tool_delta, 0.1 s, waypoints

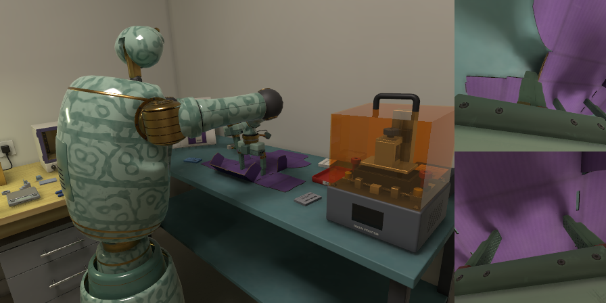R 76 421 1137, 0 100 0, 68 0 -74, 107. L 30 384 1325, 17 97 -17, 66 -24 -71, 0. Base. Camera 435, -2 28 96, 100 7 0

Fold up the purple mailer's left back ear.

R500501506500500500501 L501532509500500500501 B500500500
